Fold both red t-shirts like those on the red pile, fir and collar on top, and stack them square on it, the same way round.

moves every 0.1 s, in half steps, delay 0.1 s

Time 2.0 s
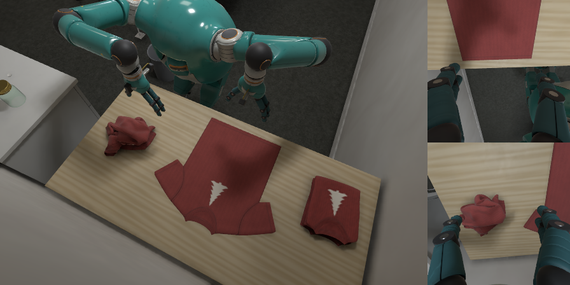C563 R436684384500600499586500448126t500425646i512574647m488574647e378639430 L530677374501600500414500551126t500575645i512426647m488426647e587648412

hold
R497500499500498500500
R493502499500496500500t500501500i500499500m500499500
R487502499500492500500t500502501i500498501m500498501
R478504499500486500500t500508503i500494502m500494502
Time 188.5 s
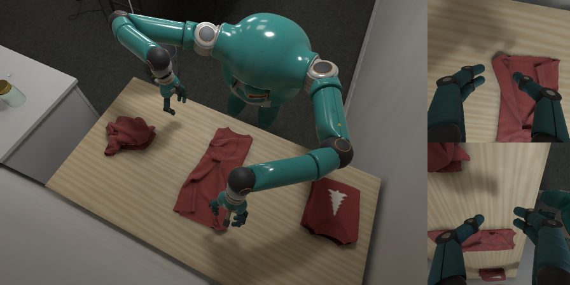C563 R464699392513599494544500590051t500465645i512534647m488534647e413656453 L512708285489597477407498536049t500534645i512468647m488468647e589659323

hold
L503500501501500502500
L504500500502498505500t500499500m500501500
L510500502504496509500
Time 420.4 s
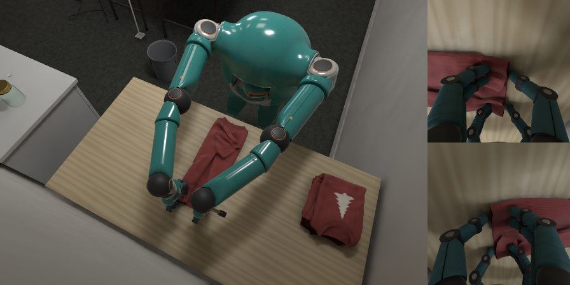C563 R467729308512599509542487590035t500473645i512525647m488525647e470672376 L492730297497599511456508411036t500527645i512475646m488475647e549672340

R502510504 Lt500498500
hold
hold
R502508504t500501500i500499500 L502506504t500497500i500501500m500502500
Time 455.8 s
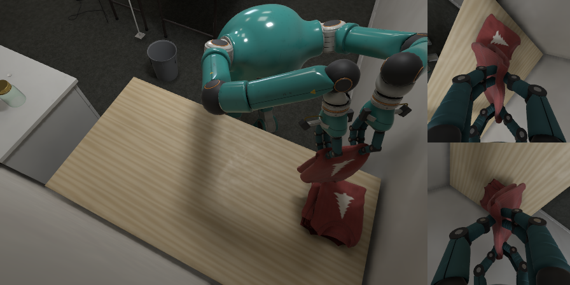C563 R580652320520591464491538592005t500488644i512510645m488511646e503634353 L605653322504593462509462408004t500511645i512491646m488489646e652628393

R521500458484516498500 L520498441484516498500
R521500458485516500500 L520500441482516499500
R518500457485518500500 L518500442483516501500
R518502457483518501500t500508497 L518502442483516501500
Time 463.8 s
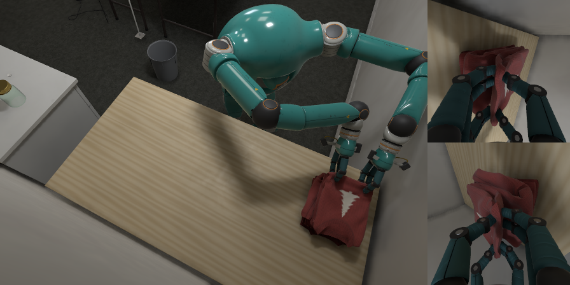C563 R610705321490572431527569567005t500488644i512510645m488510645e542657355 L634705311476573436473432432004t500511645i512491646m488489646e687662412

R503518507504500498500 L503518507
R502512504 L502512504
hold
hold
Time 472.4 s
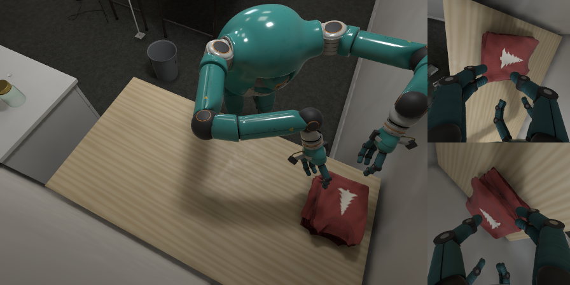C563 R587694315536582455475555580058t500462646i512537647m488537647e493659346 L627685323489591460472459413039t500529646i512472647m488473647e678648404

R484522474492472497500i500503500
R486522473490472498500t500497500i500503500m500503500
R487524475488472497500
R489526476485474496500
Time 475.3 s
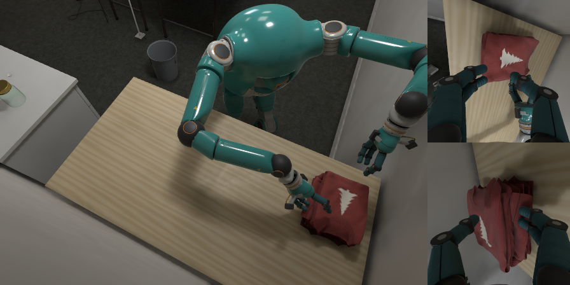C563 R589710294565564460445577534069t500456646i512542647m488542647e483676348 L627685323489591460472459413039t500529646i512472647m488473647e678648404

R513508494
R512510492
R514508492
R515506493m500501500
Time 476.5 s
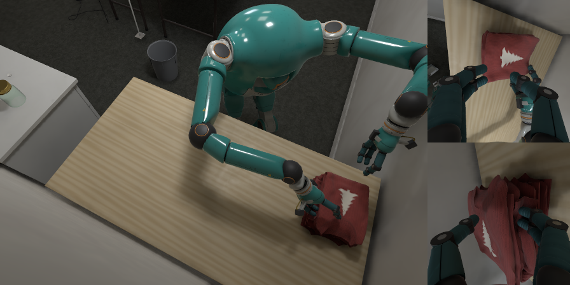C563 R597712290565565459445576534068t500456646i512542647m488542646e492676346 L627686324489591460472459413039t500529646i512472647m488473647e678648404

Ri500502500m500504501
R502508499
hold
Ri500502500m500504501
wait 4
Rm500505501
hold
R502508499
R502506499
R502502499
R502496499
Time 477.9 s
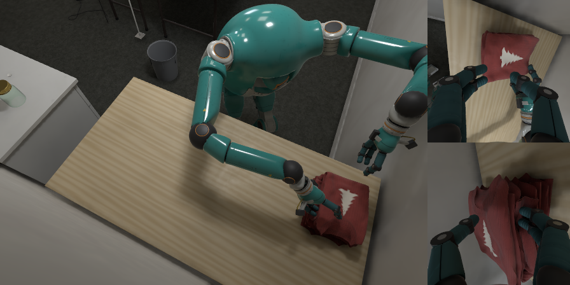C563 R597712290565564460445576534070t500456646i512543646m488543647e492676346 L627685324489591460472459413039t500529646i512472647m488473647e678648404

R498490501i500501500
R493486503i500499500
R488486508m500501500
R483486510m500498499
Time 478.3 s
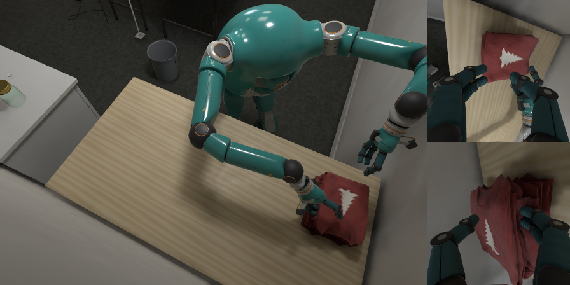C563 R596710290565564459445577534072t500456646i512544646m488546647e491675346 L627685323489591460472459413039t500529646i512472647m488473647e678648404

R479490512m500497499
R479492512m500497499
R479492512
R479492512m500499500
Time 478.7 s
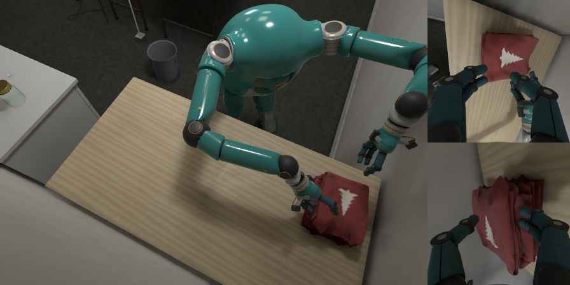C563 R592708293565564459445577534070t500456646i512544646m488544647e486674347 L627685323489591460472459413039t500529646i512472647m488473647e678648404

R482492513
R482492513
R480494513
R480496513
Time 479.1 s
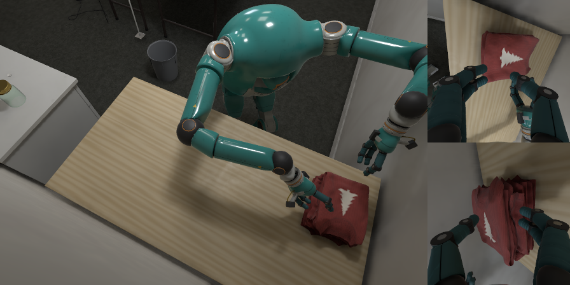C563 R588706295565564459445577534070t500456646i512544646m488543646e481673348 L627685323489591460472459413039t500529646i512472647m488473647e678648404

R482496513
R483496510
R486498508
R490500507
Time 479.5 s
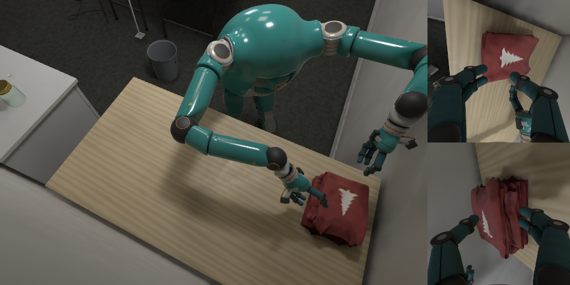C563 R584705298565564459445577534070t500456646i512544646m488543646e476672349 L627685323489591460472459413039t500529646i512472647m488473647e678648404

hold
R498500501
hold
hold
R495500502502500499500 L497500503t500501500i500499500m500499500
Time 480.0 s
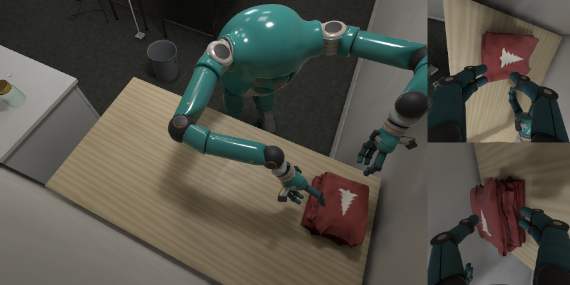C563 R582705299565564459445577534070t500456646i512544646m488543646e475672350 L627685323489591460472459413039t500529646i512472647m488473647e678648404

R489502505502502499500 L496498506502498499500
R477502508504506500500 L491496510t500501500m500499500
R466500513506508499500 L488498516503498501500t500502500i500498500m500498500
R455500518510510498500 L484496523503496501500
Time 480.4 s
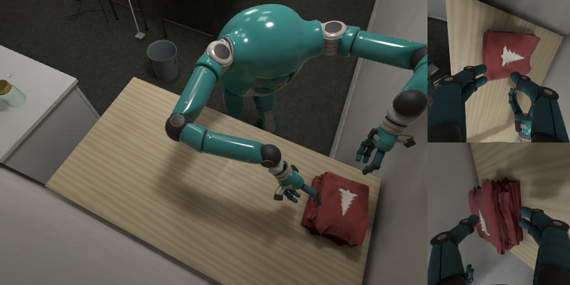C563 R577705301564565459447576538070t500456646i512544646m488543646e471671352 L625685326490592461473460412041t500530646i512471647m488472647e678647404

R444504521512514497500 L479494527504494500500t500502500i500498500m500497500
R433504526514516496500 L475494533504494498500i500498500
R427502528514518498500 L472494536504494500500t500502500i500497500m500497500
R423504530516518497500 L471492539506494499500t500502500i500498500
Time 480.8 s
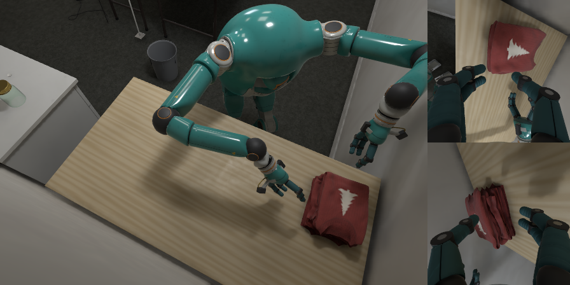C563 R565706305561567458453573550070t500456646i512544646m488543646e462670356 L621684332491592463476462411045t500532646i512469647m488469647e677646404

R423504530516518497500 L471492537506494499500t500503500i500497500m500498500e494482501
R423504528516518497500 L471494537506494499500i500498500
R423504528516518497500 L471494539506494499500t500503500i500497500m500497500
R424504527516518497500 L471494537504494500500i500498500
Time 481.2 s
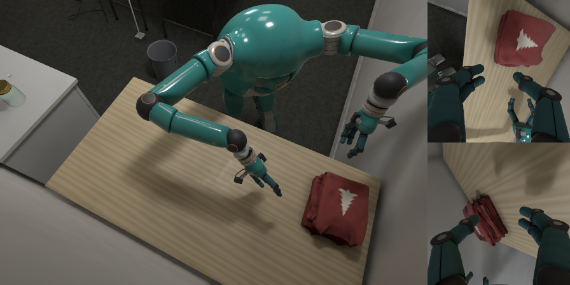C563 R548706312557571458463567564070t500456646i512543646m488543646e449665366 L614682340493594467481466408050t500534646i512467647m488467647e676643404

R423502528516518497500 L471492537504494500500t500503500i500497500m500497500
R423504530516518497500 L471492537506494499500i500498500
R425504529516518497500 L472492536506494499500t500502500i500498500m500498500
R430502525514516498500 L473494534504494500500
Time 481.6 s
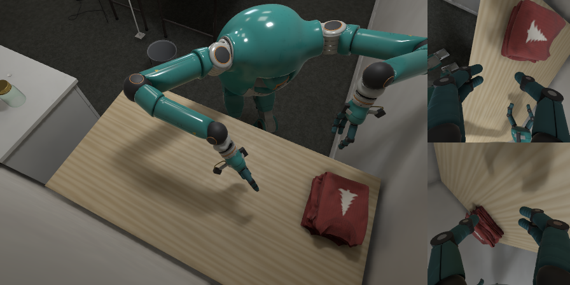C563 R529707319552575459476559577070t500456646i512543646m488543646e436656383 L607680349495595470486470406056t500537646i512464647m488464647e673640403

R437502521513514499500 L476494530504494500500t500502500i500498500m500498500
R452502519510512498500 L482496523
R463502514508508499500 L487496519504498498500
R475502509506506499500 L490498513
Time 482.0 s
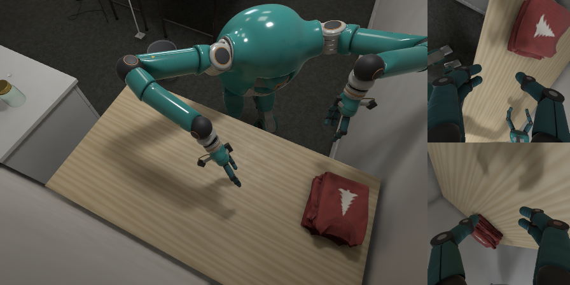C563 R518708323550577460484553583070t500456646i512543646m488543646e433650392 L603680354496596472488472405059t500539646i512463647m488463647e671638402

R485502505 L494498507
R492502501
hold
hold
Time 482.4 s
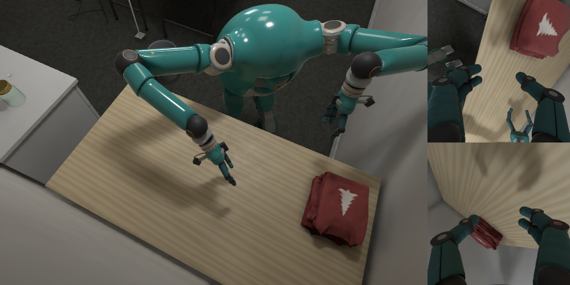C563 R515708324549578461485552584070t500456646i512543646m488543646e432648395 L602679356497596473489473405059t500539646i512462647m488463647e670637401

hold
hold
hold
hold
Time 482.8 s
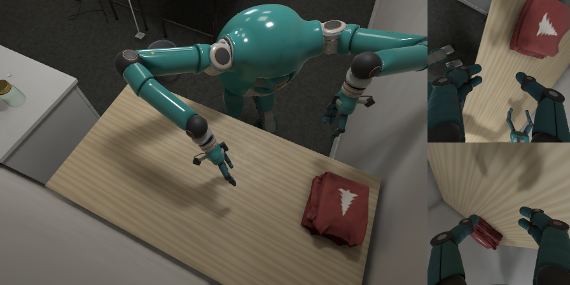C563 R515708324549578461485552584070t500456646i512543646m488543646e432648395 L602679356497596473489473404059t500539646i512462647m488463647e670637401

hold
hold
hold
hold
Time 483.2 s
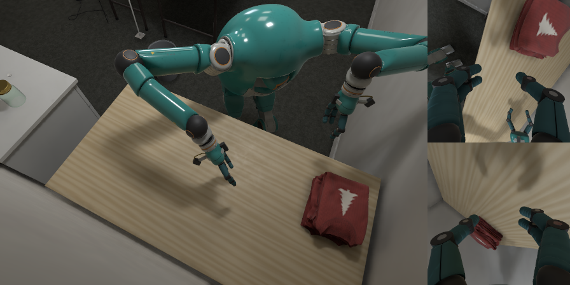C563 R515708324549578461485552584070t500456646i512543646m488543646e432648395 L602679356497596473489473404059t500539646i512462647m488463647e670637401

done
